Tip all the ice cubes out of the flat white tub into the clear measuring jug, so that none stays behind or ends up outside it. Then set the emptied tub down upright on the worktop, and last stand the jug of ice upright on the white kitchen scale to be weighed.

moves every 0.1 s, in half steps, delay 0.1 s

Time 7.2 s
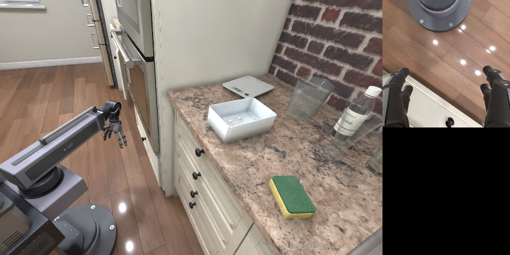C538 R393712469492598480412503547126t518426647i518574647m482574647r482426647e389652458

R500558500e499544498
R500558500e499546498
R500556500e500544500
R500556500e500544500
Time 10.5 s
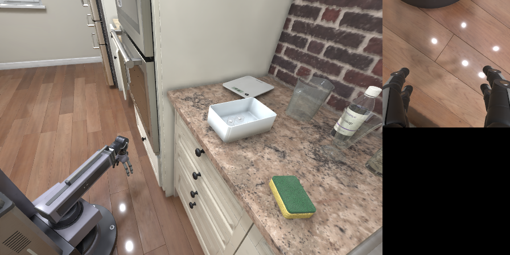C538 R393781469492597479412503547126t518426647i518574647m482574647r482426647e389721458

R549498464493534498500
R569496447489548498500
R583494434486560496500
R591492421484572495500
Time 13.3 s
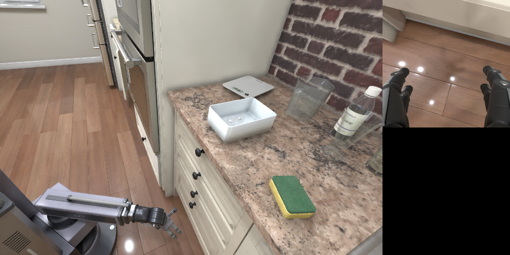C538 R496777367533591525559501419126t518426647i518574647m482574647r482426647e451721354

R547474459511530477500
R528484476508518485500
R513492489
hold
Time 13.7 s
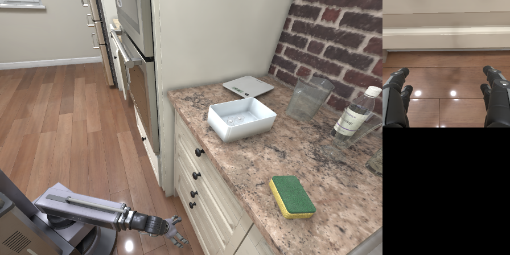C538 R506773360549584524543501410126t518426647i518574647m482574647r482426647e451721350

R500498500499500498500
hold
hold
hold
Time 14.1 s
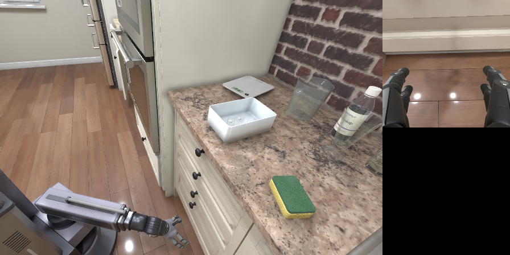C538 R506772359551583524542500409126t518426647i518574647m482574647r482426647e450721349

R500496500
R500490500e501488502
R500482500e500482500
R500474500e500474500
R500466500e500466500
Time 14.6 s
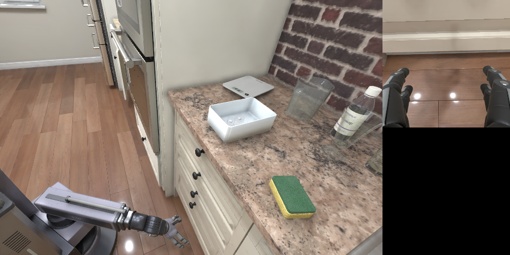C538 R506770359551583524542500409126t518426647i518574647m482574647r482426647e450719349

R500460500e500460500
R500454500e498458501
R500448500e496456499
R500444500e493454498
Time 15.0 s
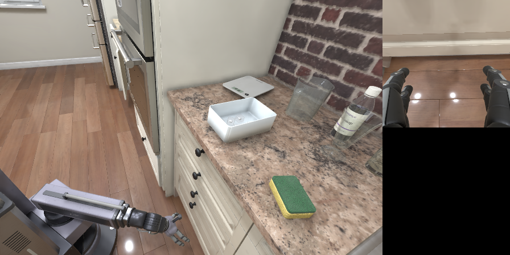C538 R506762359551583524542500409126t518426647i518574647m482574647r482426647e450711349

R500442500e493456498
R500448500e497456499
R500448500e498456501
R500448500e500456500
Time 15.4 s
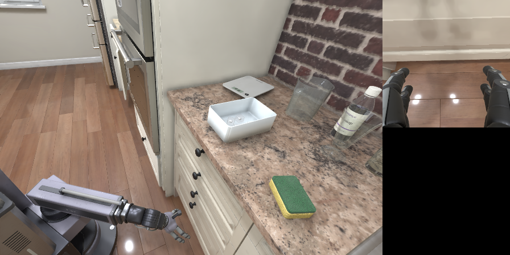C538 R506751359552582525542500409126t518426647i518574647m482574647r482426647e450701349

R500446500e497454499
R500446500e498456501
R500446500e498454501
R500446500e498456501
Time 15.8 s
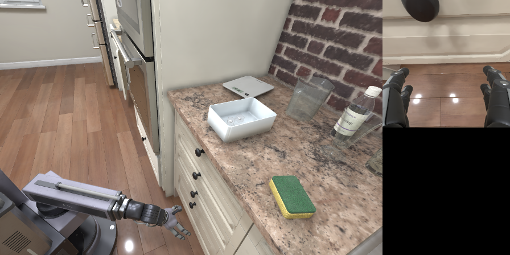C538 R506741360552582525542500409126t518426647i518574647m482574647r482426647e449691349

R500446500e498456501
R500446500e498454501
R500450500e500456500
R500448500e500454500
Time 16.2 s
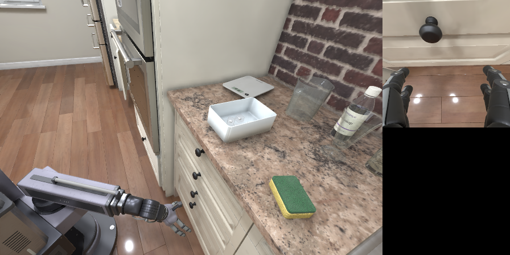C538 R506731360552582525542500409126t518426647i518574647m482574647r482426647e449681349

R500446500e498454501
R500448500e498456501
R500446500e498454501
R500448500e498454501
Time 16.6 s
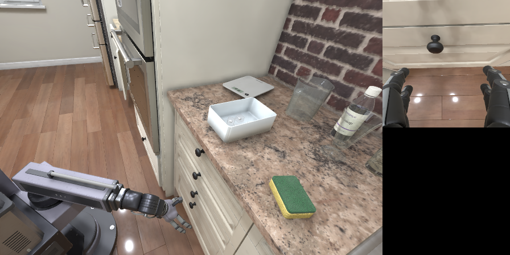C538 R506722360552582524542500409126t518426647i518574647m482574647r482426647e450671349

R500448500e500456500
R500446500e498456501
R500448500e498454501
R500446500e500454500
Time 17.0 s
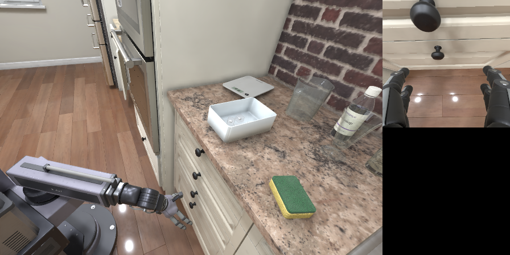C538 R506712360552582525542500409126t518426647i518574647m482574647r482426647e450661349

R500448500e500456500
R500446500e497456499
R500446500e498454501
R500448500e500456500
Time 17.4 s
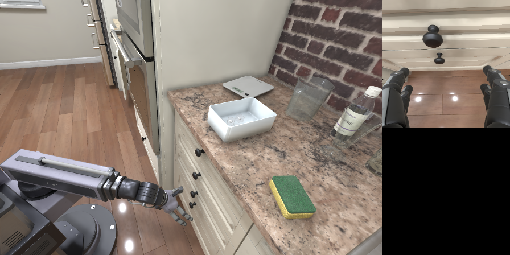C538 R506701360552582525542500409126t518426647i518574647m482574647r482426647e450651349

R500448500e500454500
R500450500e500456500
R500454500e503454501
R500462500e505458503
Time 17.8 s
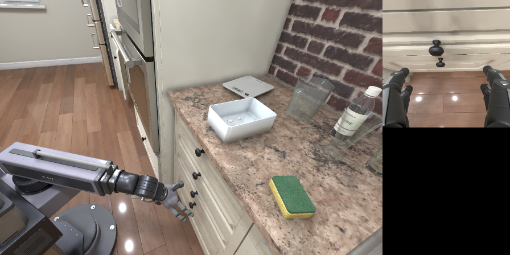C538 R506690359552582524542500409126t518426647i518574647m482574647r482426647e450639349

R500472500e503470501
R500482500e501482502
R500492500e500492500
hold
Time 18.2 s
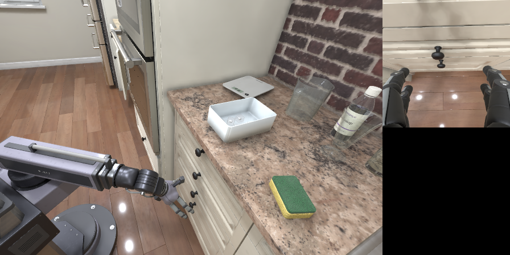C538 R506685359551583524542500409126t518426647i518574647m482574647r482426647e450634349

hold
hold
R500496500
R500490500e500490500
R500482500e500482500
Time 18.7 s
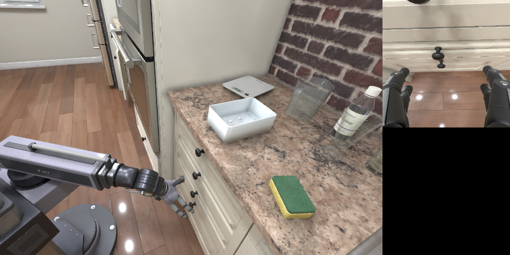C538 R506684359551583524542500409126t518426647i518574647m482574647r482426647e450633349

R500476500e500474500
R500468500e500466500
R500460500e500460500
R500454500e498458501
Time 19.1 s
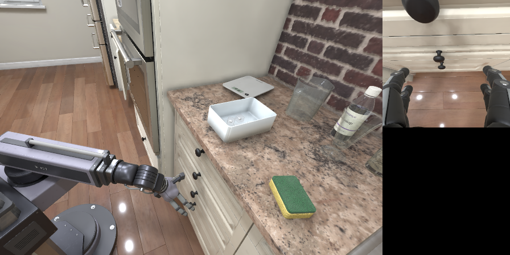C538 R506678359551583524542500409126t518426647i518574647m482574647r482426647e450627349

R500448500e496454499
R500442500e493454498
R500444500e495454497
R500444500e497454499
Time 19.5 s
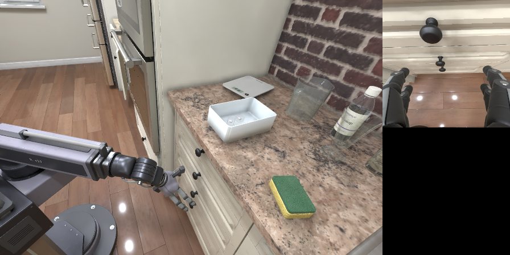C538 R506668360552582525542500409126t518426647i518574647m482574647r482426647e450619349

R500446500e498456501
R500448500e500456500
R500448500e500456500
R500448500e500456500
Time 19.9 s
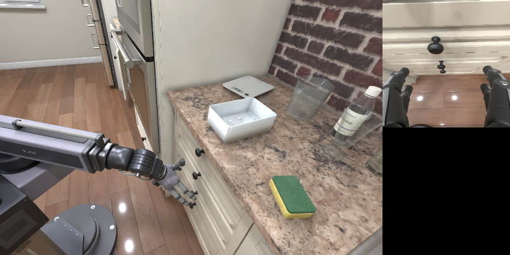C538 R506658360552582525542500409126t518426647i518574647m482574647r482426647e449609349

R500448500e500454500
R500448500e500454500
R500448500e500456500
R500446500e498454501
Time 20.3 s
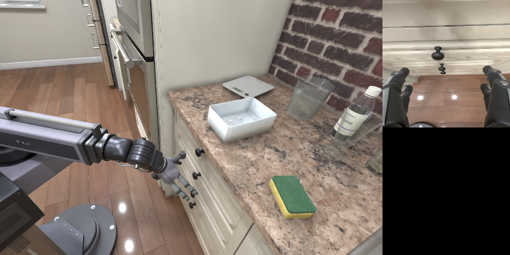C538 R506648360552582524542500409126t518426647i518574647m482574647r482426647e450599349

R500446500e497456499
R500446500e497456499
R500446500e498454501
R500446500e500456500
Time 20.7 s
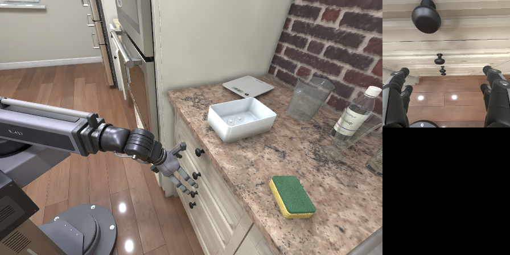C538 R506637360552582525542500409126t518426647i518574647m482574647r482426647e449587349

R500446500e500454500
R500446500e500456500
R500448500e500456500
R500448500e500456500
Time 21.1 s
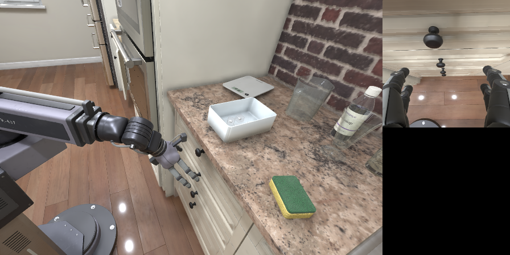C538 R506628360552582525542500409126t518426647i518574647m482574647r482426647e449579349

R500446500e500454500
R500446500e498456501
R500448500e500456500
R500448500e500454500
